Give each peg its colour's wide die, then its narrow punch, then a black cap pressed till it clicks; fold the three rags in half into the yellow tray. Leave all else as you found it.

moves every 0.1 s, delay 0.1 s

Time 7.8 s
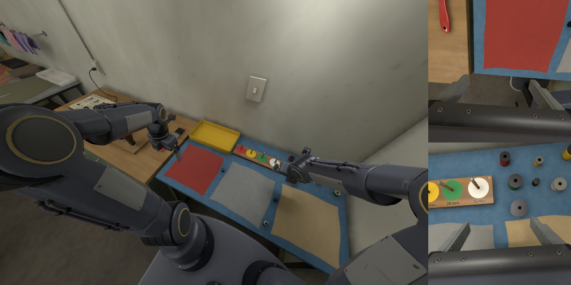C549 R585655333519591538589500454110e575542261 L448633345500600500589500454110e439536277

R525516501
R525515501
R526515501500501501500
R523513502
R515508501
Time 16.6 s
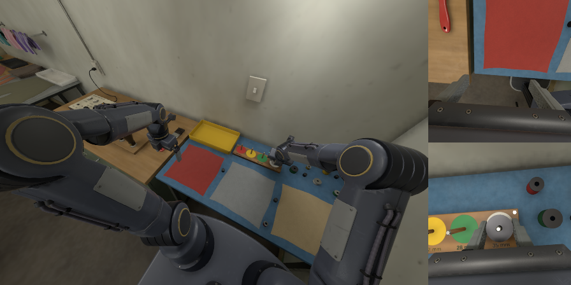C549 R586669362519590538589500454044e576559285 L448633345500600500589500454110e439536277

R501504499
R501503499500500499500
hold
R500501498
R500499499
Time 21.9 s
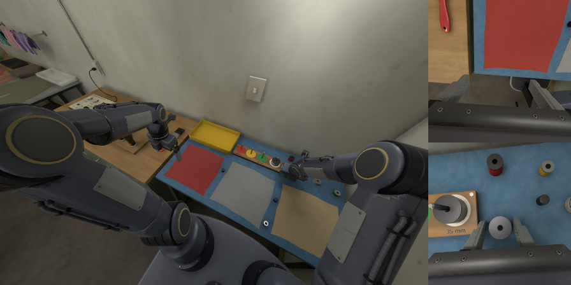C549 R598675345519591537589500454046e579556281 L448633345500600500589500454110e439536277

R500500499500500500460
R500500499501500500490
R500500499500500500490
R500500499500500500490
hold
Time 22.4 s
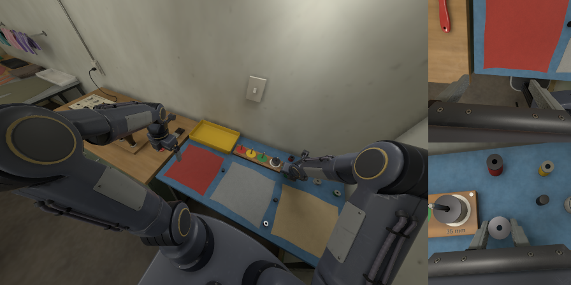C549 R598675345519591537589500454037e579556281 L448633345500600500589500454110e439536277

hold
hold
hold
R499488498
R498477497500499500500
R498470498
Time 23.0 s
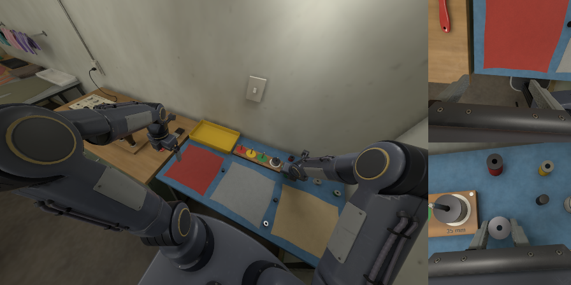C549 R598672345519591538589500454037e580554277 L448633345500600500589500454110e439536277

R497469500e510488478
R491467505
R485468509
R479474513
R475481516
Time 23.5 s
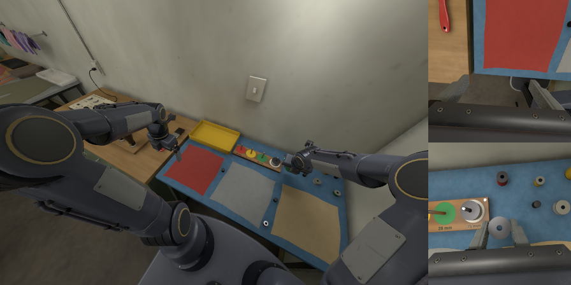C549 R594658346519591537589500454037e582549269 L448633345500600500589500454110e439536277

R474488520
R475493524
R476497526
R476498527
R476499524
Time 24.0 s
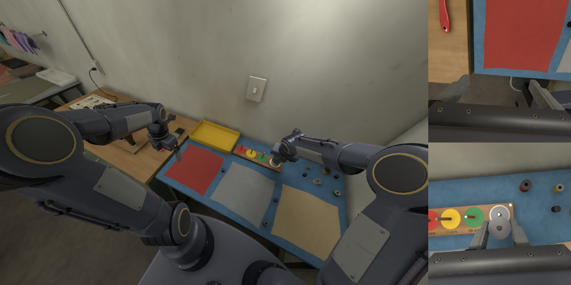C549 R580652359519591537589500454037e574551277 L448633345500600500589500454110e439536277

R478500522
R480502519
R483504516
R489503509
R496500502501500500500
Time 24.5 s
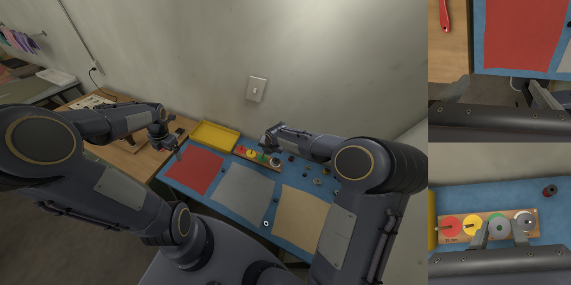C549 R569654370519591537589500454037e568556284 L448633345500600500589500454110e439536277

hold
hold
R501499499
hold
R501499499
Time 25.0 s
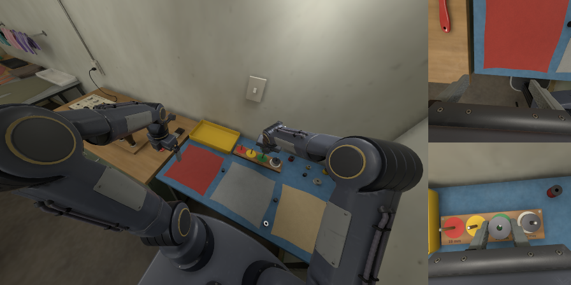C549 R569654370519591538589500454037e568556284 L448633345500600500589500454110e439536277

R501499499
hold
R501498499
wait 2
R500500499500501500500
R500503499
R500504499
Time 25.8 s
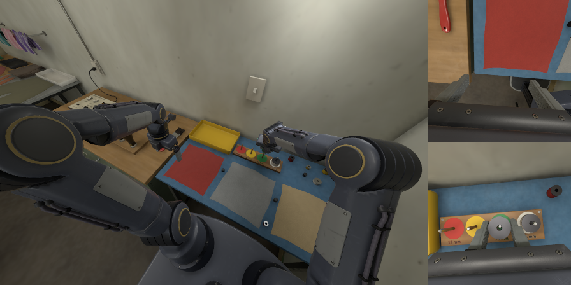C549 R569655371519591537588500453037e567557285 L448633345500600500589500454110e439536277

R500505498
R500505498
R500505498
R500504499
R501504499
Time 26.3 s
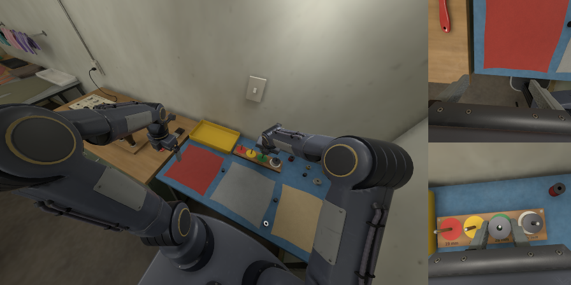C549 R569658371520591537588500453037e567558286 L448633345500600500589500454110e439536277

R501504499
R500505498
R500505498500501500500
R500505498
R500504499
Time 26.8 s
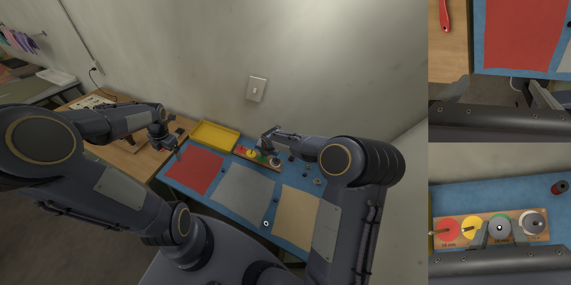C549 R569661370520591537588500453037e566559288 L448633345500600500589500454110e439536277

R500504499
R501504499
R501505498
R500505498
R500505499
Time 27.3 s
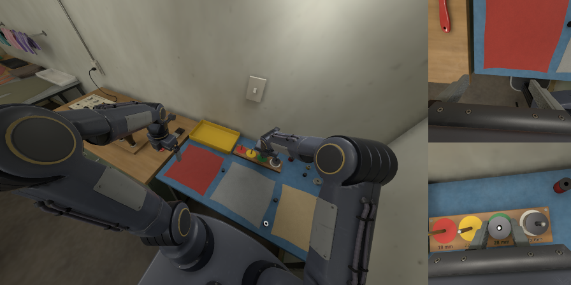C549 R570664370520591537588500453037e566560289 L448633345500600500589500454110e439536277

R500505499
R501504499
R500504498
R500504498
R500505499
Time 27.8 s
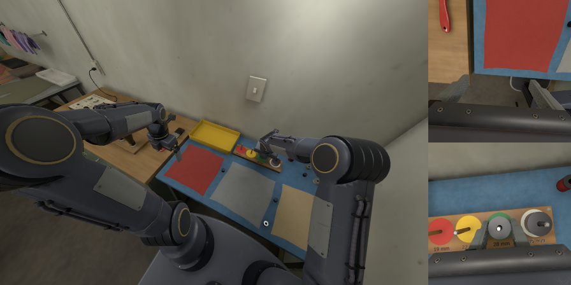C549 R569667370520591537588500453037e565562290 L448633345500600500589500454110e439536277

R500505499
R501505499
R500504498
R500504499
R500504499
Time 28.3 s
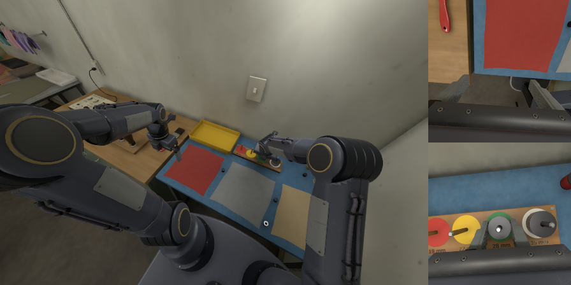C549 R569670370520591537588500453037e564563292 L448633345500600500589500454110e439536277

R501503499
hold
hold
R500499499
hold
hold
hold
R501499499500500500510
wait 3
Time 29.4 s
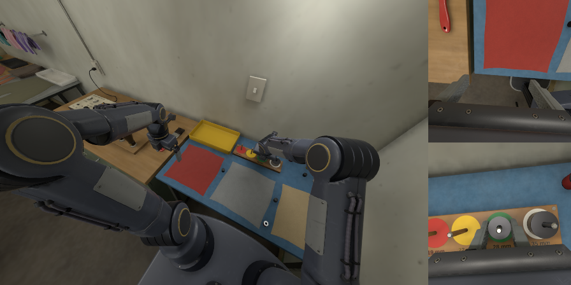C549 R569671371520591537588500453039e564564292 L448633345500600500589500454110e439536277

hold
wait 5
R499499498
hold
R500499498
hold
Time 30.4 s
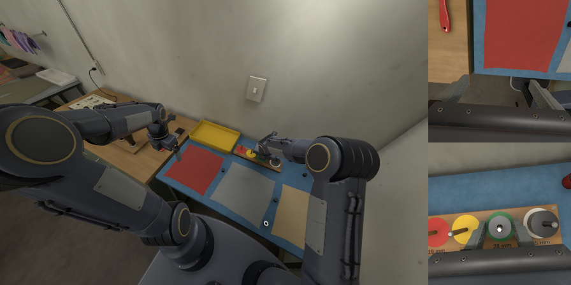C549 R569671370520591537588500453047e564564292 L448633345500600500589500454110e439536277

hold
R500488498500499500500
R501476497500498500500
R504467495
R509466492
R515474490
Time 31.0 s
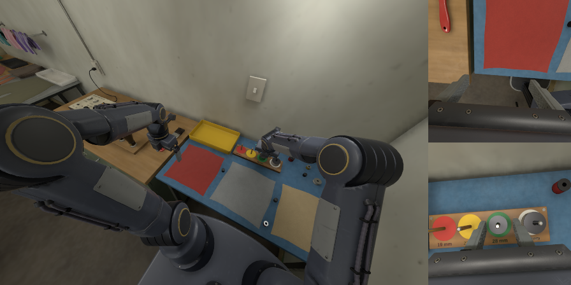C549 R571659369519591537589500454047e567557286 L448633345500600500589500454110e439536277

R523484488500502500500
R530493486500503500500
R536497485500504500500
R542499484500505500500
R546499484500505500500
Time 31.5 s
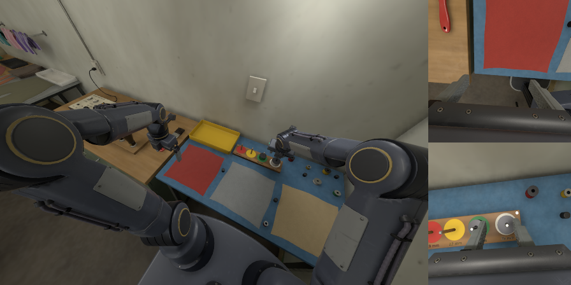C549 R587655362521591536586500449047e576553279 L448633345500600500589500454110e439536277

R547500485500505500500
R547500485500505500500
R546500486500505500500
R546500486500506500500
R544502488500506500500
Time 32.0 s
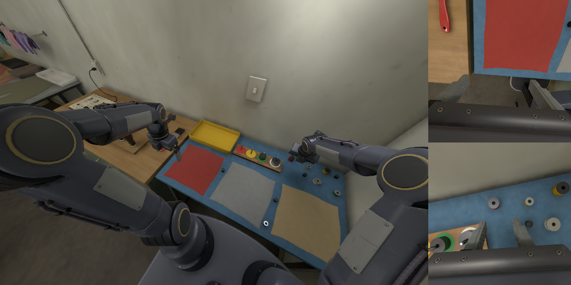C549 R611655355524591534581500441047e587554274 L448633345500600500589500454110e439536277

R544504488500506500500
R543506489501506500500
R542507490501506500500
R539507492500506500500
R538508493500506500500
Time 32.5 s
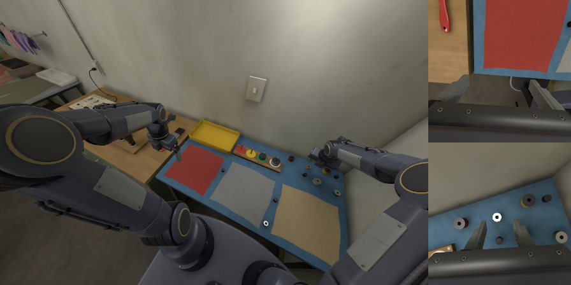C549 R634659350528591531574501433047e596559272 L448633345500600500589500454110e439536277

R535510494500505499500
R532512495500504499500e517516502
R529514497500504500500
R526515497500504500500
R515509498
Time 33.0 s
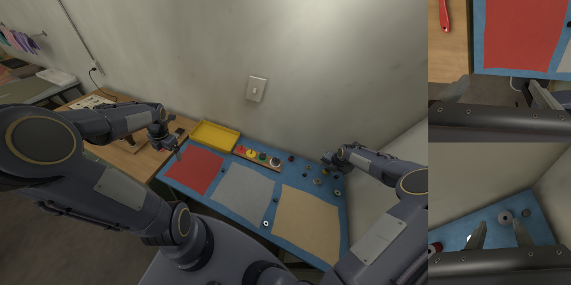C549 R650666349530591529568500427047e604567274 L448633345500600500589500454110e439536277

R505502499
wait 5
R499499499
hold
hold
hold
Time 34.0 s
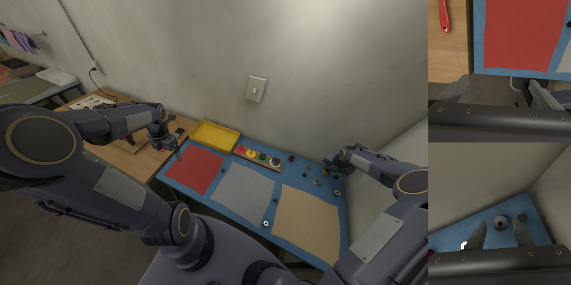C549 R652666349531591529568500427047e605568274 L448633345500600500589500454110e439536277

R501505501500500500497
R503511502500501500500
R503514501
R502513500
R500513499
R500512499
